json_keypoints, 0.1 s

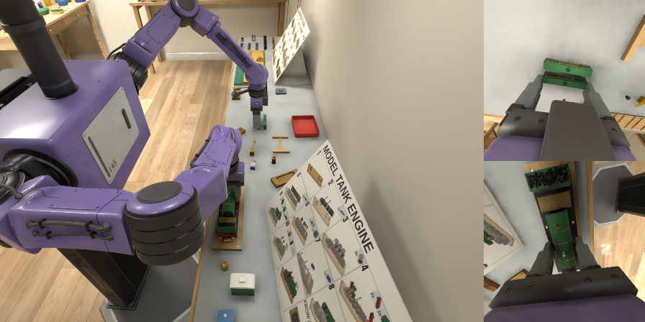R 382 25 69, -1 0 -100, -100 -2 1, 43. L 448 487 24, 0 0 -100, 2 -100 0, 80. Base. Camera 479 -485 701, -8 72 -69, 100 7 -3
{"right": {"points": [382.8, 24.5, 189.3, 413.9, 25.5, 69.2, 350.4, 24.1, 69.5]}, "left": {"points": [448.0, 487.6, 144.5, 449.4, 437.1, 24.6, 447.0, 537.4, 24.3]}, "base": [0.0, 0.0, 0.000]}

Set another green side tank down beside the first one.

{"right": {"points": [382.9, 24.5, 189.3, 402.9, 25.1, 69.2, 361.6, 24.4, 69.4]}, "left": {"points": [448.2, 487.8, 144.2, 449.7, 430.4, 24.5, 447.0, 544.2, 24.0]}, "base": [0.2, 0.0, 0.000]}
